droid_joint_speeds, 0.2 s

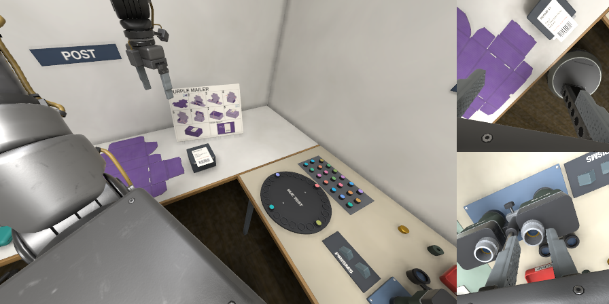R joints 129 55 -124 135 -74 14 24, 383 -353 1048, 0 1 -100, 62 78 0, 33. L joints -3 142 2 102 -73 50 112, 372 529 1268, 0 0 -100, 0 -100 0, 110. Torso joints 764. Base. Head 37 44. Camera 116 50 1464, 57 44 -69, 60 -80 0

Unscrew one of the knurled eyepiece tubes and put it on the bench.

[-0.01, -0.01, -0.05, -0.01, 0.05, -0.02, 2.20, 0.70, -0.01, -0.02, 0.01, 0.01, 0.01, -0.02, 0.02, 0.00, 0.009, 0.000, 0.000, 0.00, 0.00, 0.00]
